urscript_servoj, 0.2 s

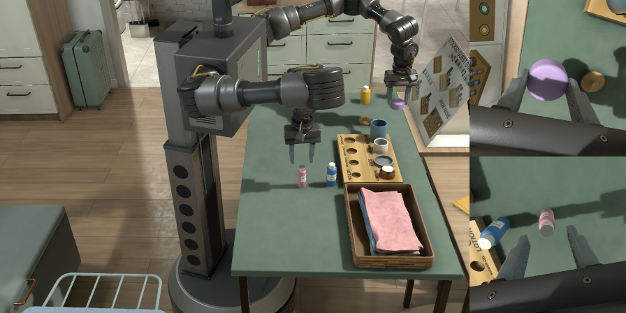R joints 104 8 -106 136 -70 0 -76, 333 -87 113, 0 0 -100, -92 -39 0, 51. L joints 106 40 -121 84 -71 15 61, 576 385 113, 0 0 -100, -95 -31 0, 51. Torso joints 727. Base. Camera 696 -1444 1081, -34 76 -56, 93 37 -6
servoj([1.8190, 0.1326, -1.8473, 2.3816, -1.2276, 0.0015, -1.3278]) # right
rq_move(137) # right
servoj([1.8574, 0.7010, -2.1191, 1.4658, -1.2321, 0.2549, 1.0618]) # left
rq_move(137) # left
set_torso([0.727])
set_base([0.000, 0.000, 0.0000])

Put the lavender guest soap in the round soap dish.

servoj([1.8175, 0.1334, -1.8485, 2.3820, -1.2276, -0.0010, -1.3285]) # right
servoj([1.8881, 0.6499, -2.1018, 1.5089, -1.2519, 0.2735, 1.1488]) # left
rq_move(143) # left
set_base([0.000, 0.000, -0.0003])
